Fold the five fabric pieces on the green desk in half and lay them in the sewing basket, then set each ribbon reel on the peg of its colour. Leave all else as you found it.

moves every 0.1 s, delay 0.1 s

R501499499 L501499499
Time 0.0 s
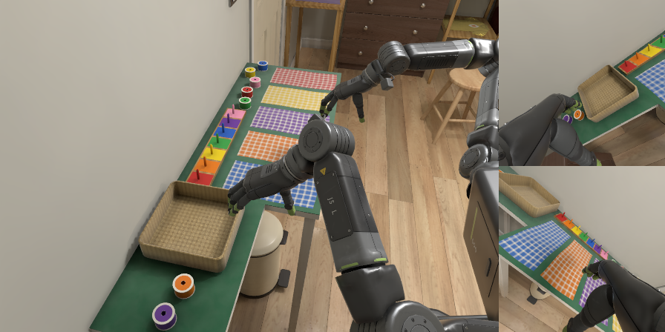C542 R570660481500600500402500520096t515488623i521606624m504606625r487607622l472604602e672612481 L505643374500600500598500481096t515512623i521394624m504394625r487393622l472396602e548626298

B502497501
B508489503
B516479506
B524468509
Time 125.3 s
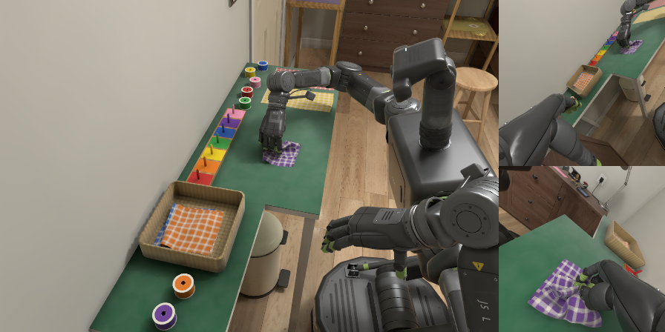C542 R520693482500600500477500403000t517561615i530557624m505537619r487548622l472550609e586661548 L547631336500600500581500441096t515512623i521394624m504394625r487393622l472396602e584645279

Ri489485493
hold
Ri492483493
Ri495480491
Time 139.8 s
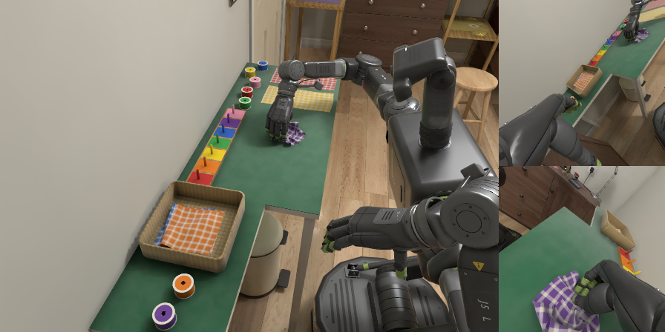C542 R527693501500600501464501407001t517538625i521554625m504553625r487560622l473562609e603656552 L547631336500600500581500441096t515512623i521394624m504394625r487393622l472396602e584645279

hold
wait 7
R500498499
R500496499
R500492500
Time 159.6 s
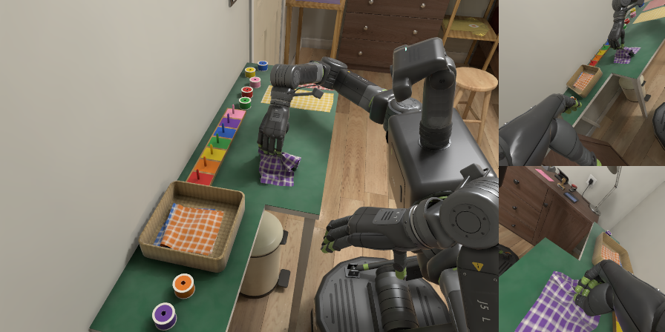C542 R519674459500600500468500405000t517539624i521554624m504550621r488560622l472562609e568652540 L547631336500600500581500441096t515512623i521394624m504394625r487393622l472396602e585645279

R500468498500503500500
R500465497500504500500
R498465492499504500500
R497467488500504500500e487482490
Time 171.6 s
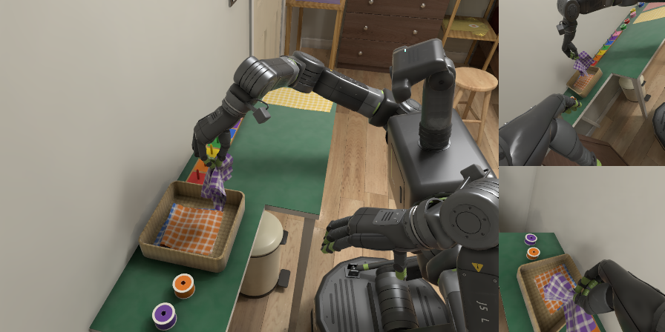C542 R478643410500600500406500466000t517539625i521554624m504550621r488560622l472562609e536622483 L547631336500600501581500441096t515512623i521394624m504394625r487393622l472396602e584645279

R522502533500482500500
R524503537500482500500e511513544
R525502538500482499500
R525502538500482499500
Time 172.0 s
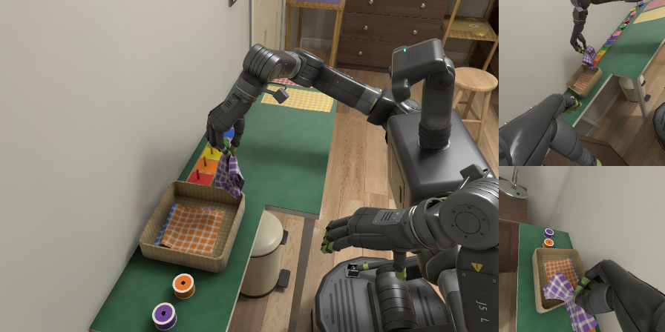C542 R487644423499600500417499444000t517539625i521554624m504550621r488560622l472562609e539627499 L547631336500600501581500441096t515512623i521394624m504394625r487393622l472396602e584645279

R525503537500482499500
R524504537500482499500
R524503537500483499500
R524502537500483500500
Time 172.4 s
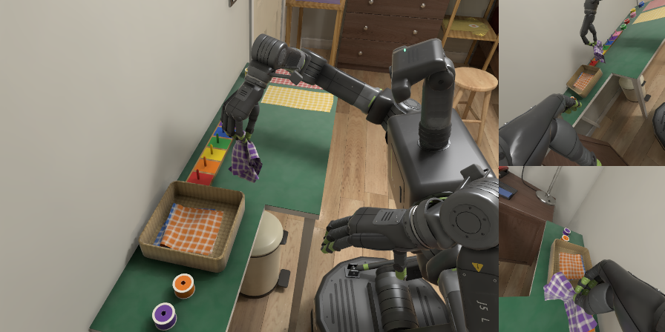C542 R497645440500600500435500424000t518539625i521554624m504550621r488560622l472562609e546635517 L547631336500600501581500441096t515512623i521394624m504394625r487393622l472396602e584645279

R525503537500482500500
R524503537500482500500e520513526
R524503537500482499500e521511524
R524503537500482499500
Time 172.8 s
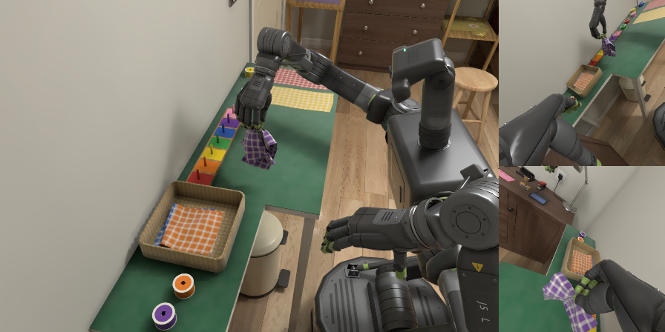C542 R506647454499600500456499410000t518539625i521554624m504550621r488560622l472562609e555641528 L547631336500600501581500441096t515512623i521394624m504394625r487393622l472396602e584645279

R524503536500482499500
R522503535500482499500
R520503533501482500500
R518504530501484500500
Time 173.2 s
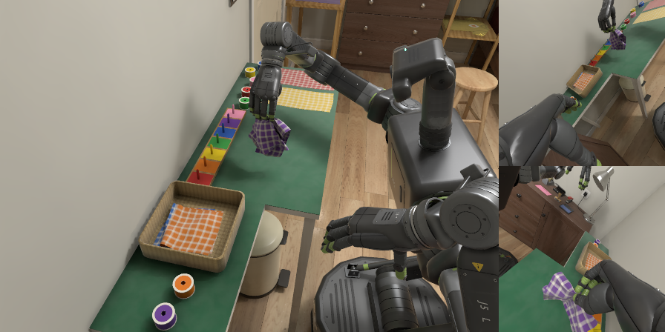C542 R515648468499600499479499402000t518539625i521554624m504550621r488560622l472562609e562646535 L547631336500600501581500441096t515512623i521394624m504394625r487393622l472396602e585645279

R517506530500486499500
R516509533500489499500
R515512536500490499500
R514514535501491500500e523507514
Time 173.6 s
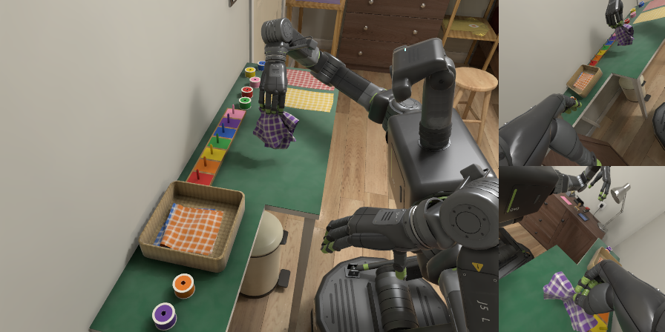C542 R520651479500600499494499400000t518539625i521554624m504550621r488560622l472562609e566649539 L547631336500600501581500441096t515512623i521394624m504394625r487393622l472396602e584645279

R511514531500492500500
R508512525500493500500
R505509519500494499500
R503505511
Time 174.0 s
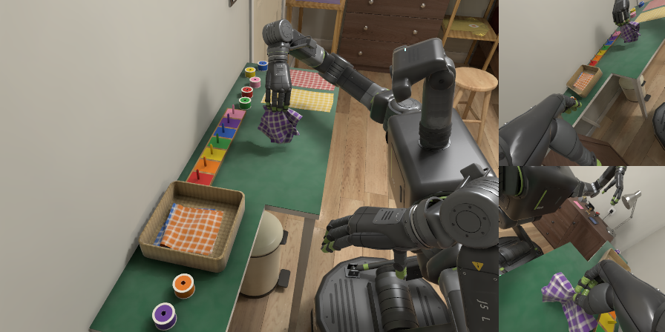C542 R524657491500600499506499400000t518539625i521554624m504550621r488560622l472562609e575652544 L547631336500600500581500441096t515512623i521394624m504394625r487393622l472396602e584645279

hold
hold
hold
hold
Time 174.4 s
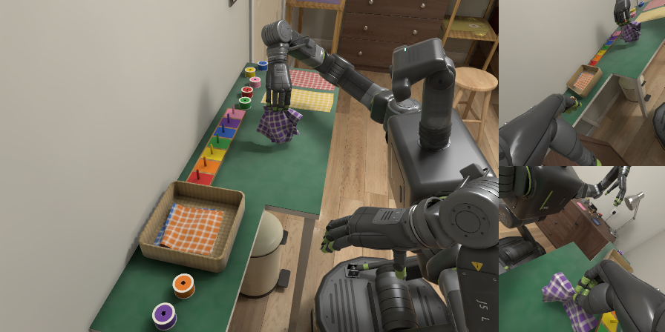C542 R524658492500600499507499400000t518539625i521554624m504550621r488560622l472562609e575652544 L547631336500600500581500441096t515512623i521394624m504394625r487393622l472396602e584645279

hold
R501499499
hold
hold
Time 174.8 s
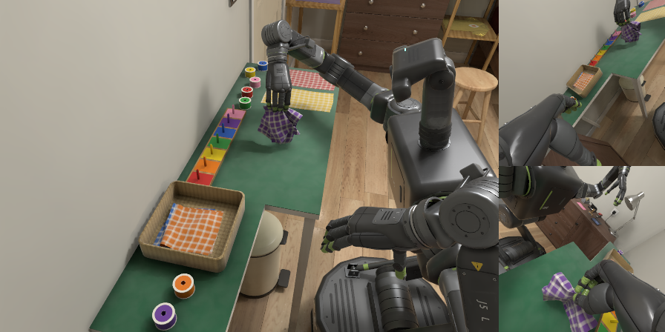C542 R524658492500600499507499400000t518539625i521554624m504550621r488560622l472562609e575652544 L547631336500600500581500441096t515512623i521394624m504394625r487393622l472396602e584645279

hold
hold
hold
hold
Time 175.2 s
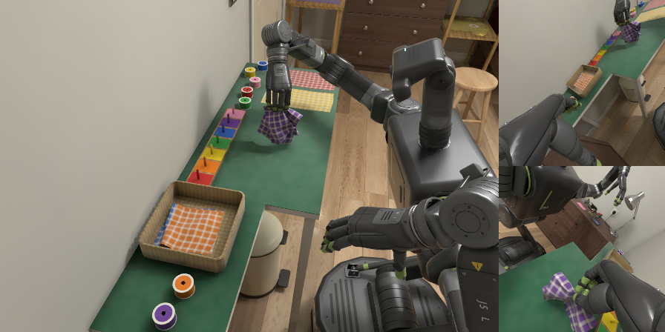C542 R524658492500600500507499400000t518539625i521554624m504550621r488560622l472562609e575652544 L547631336500600500581500441096t515512623i521394624m504394625r487393622l472396602e584645279

hold
R501502498
R500506496
R500510493
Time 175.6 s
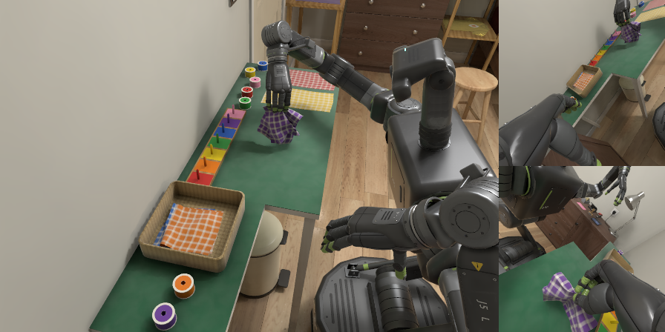C542 R524659491500600500507500400000t518539625i521554624m504550621r488560622l472562609e575653544 L547631336500600500581500441096t515512623i521394624m504394625r487393622l472396602e584645279

R499512491
R499513489
R499515487
R498514486
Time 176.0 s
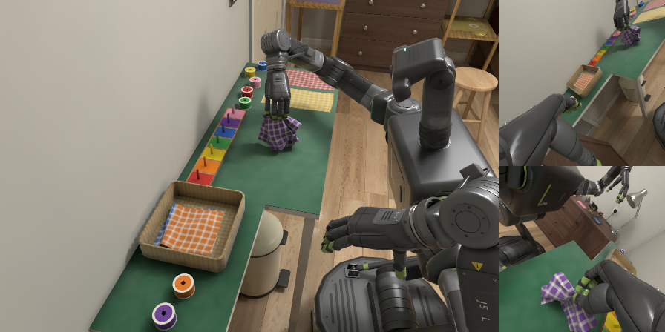C542 R523664487500600500507500400000t518539625i521554624m504550621r488560622l472562609e575655544 L547631336500600500581500441096t515512623i521394624m504394625r487393622l472396602e584645279

R498514485
R498513485
R498514484
R498513484
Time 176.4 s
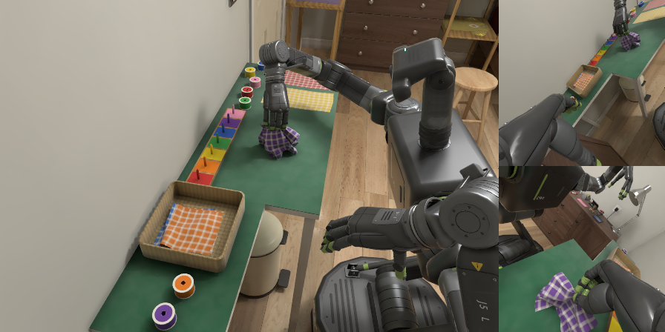C542 R522670481501600500507500400000t518539625i521554624m504550621r488560622l472562609e573657543 L547631336500600500581500441096t515512623i521394624m504394625r487393622l472396602e584645279

R498512484
R498513484
R498513484e495502497
R498513484500500501500
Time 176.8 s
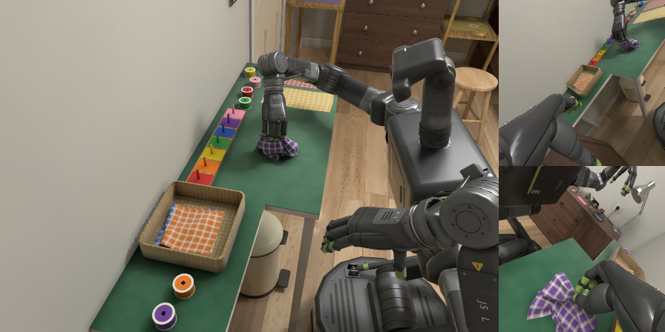C542 R521676474501600500507500400000t518539625i521554624m504550621r488560622l472562609e571659541 L547631336500600500581500441096t515512623i521394624m504394625r487393622l472396602e584645279

R497512484
R497512484
R497512484500501500500
R498513484
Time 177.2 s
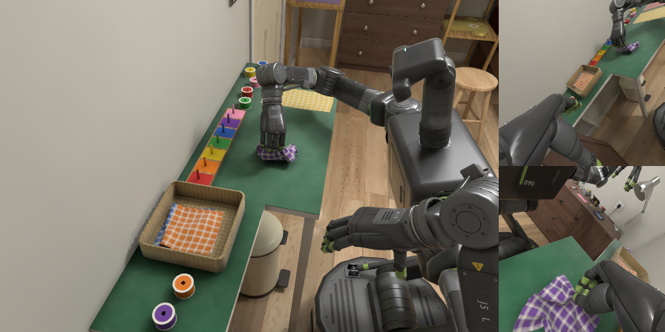C542 R519681468500600500506500400000t518539625i521554624m504550621r488560622l472562609e568661539 L547631336500600500581500441096t515512623i521394624m504394625r487393622l472396602e584645279

R498513484500502500500
R498512484
R498512485
R498512486
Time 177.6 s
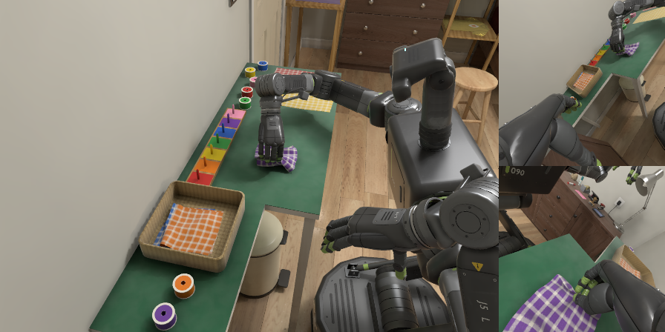C542 R518686461500600500505500400000t518539625i521554624m504550621r488560622l472562609e565664537 L547631336500600501581500441096t515512623i521394624m504394625r487393622l472396602e584645279

R498510487499501501500
R499507489
R500506492
R500503496
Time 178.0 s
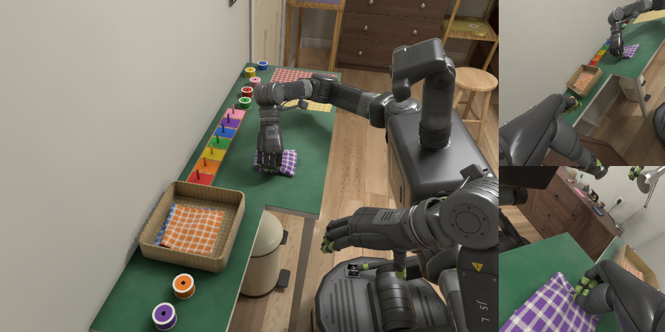C542 R517690457500600499504499400000t518539625i521554624m504550621r488560622l472562609e563666535 L547631336500600501581500441096t515512623i521394624m504394625r487393622l472396602e584645279

hold
hold
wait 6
R501499500t497492500i500509502m500511504r500502500l500502500
R501499499t496485500i500516502m500517504r500508500l500508500
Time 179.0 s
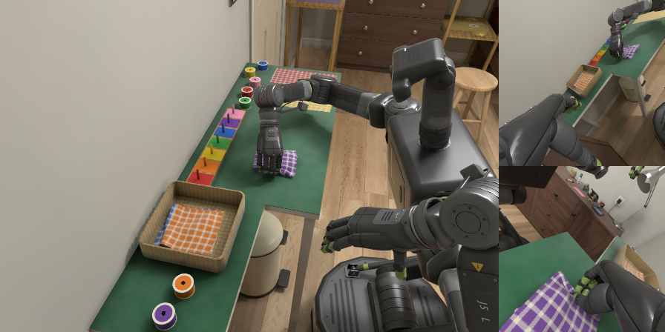C542 R517691456500600499504499400000t518539625i521554624m504550621r488560622l472562609e563666535 L547631336500600501581500441096t515512623i521394624m504394625r487393622l472396602e584645279

R500499498t497484499i500517501m500516503r500508500l500509500
R500499498t499492500i500507500
R500499498t500498500m500503500
R501499498t501501500i500498500
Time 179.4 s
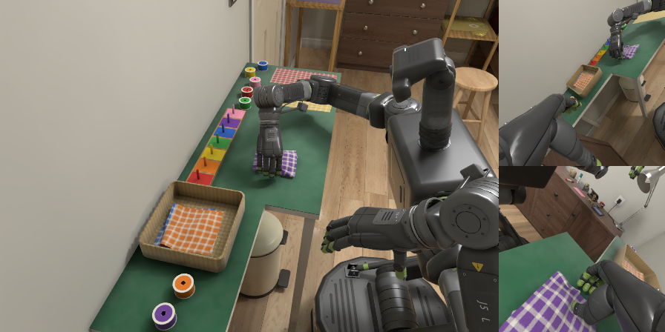C542 R517691456500600499504499400030t514524624i521570625m504568625r488568622l472570609e562666534 L547631336500600501581500441096t515512623i521394624m504394625r487393622l472396602e584645279

R501499498i500499500
R501498499
R500493500500501500500
R501487501500502500500
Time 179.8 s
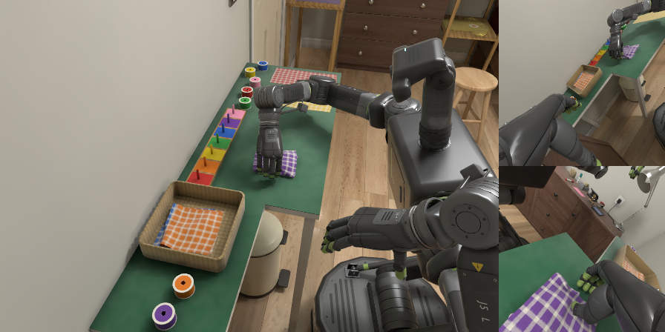C542 R517690455500600499504499400028t515525624i521568626m504568625r488568622l472571609e561666534 L547631336500600501581500441096t515512623i521394624m504394625r487393622l472396602e584645279

R501481503500502500500
R502478507500502500500
R503481516500503500500e508488508
R505488525500504500500
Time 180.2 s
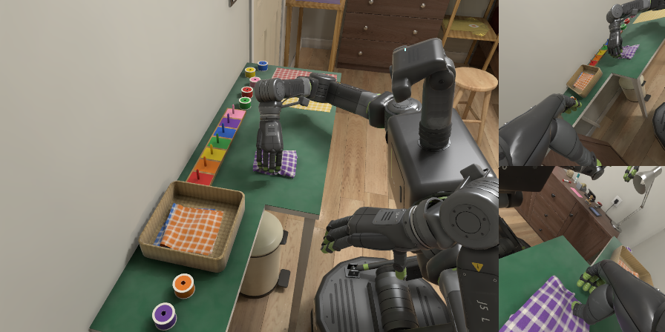C542 R517683456500600499501499400028t515525624i521568626m504568625r488568622l472571609e562662535 L547631336500600501581500441096t515512623i521394624m504394625r487393622l472396602e584645279

R506493531500505500500
R506496533500504500500
R506497532501503500500
R506498531501503500500
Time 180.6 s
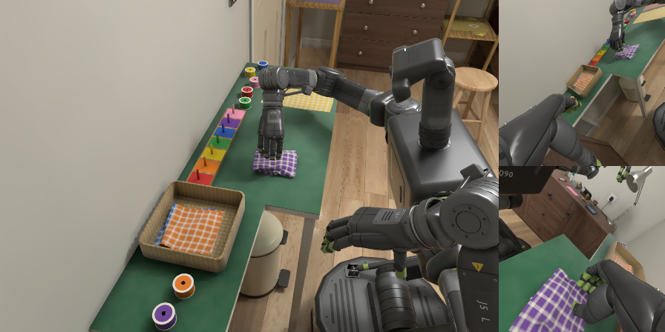C542 R519681468500600499495499400028t515525624i521568626m504568625r488568622l472571609e571661541 L547631336500600501581500441096t515512623i521394624m504394625r487393622l472396602e584645279

R506498529500503499500
R505498527500503499500
R504498522500503500500
R503499516
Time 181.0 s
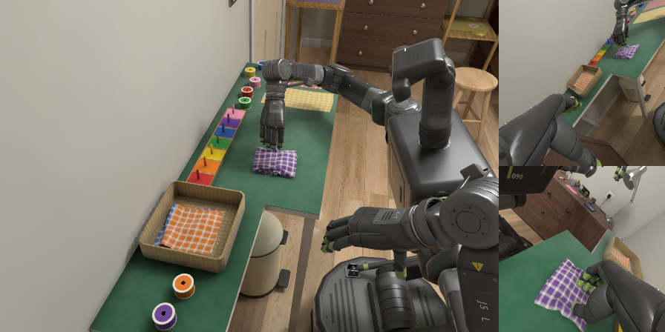C542 R521680478500600500491500400028t515525624i521568626m504568625r488568622l472571609e577660544 L547631336500600501581500441096t515512623i521394624m504394625r487393622l472396602e584645279

R503499509
hold
hold
hold
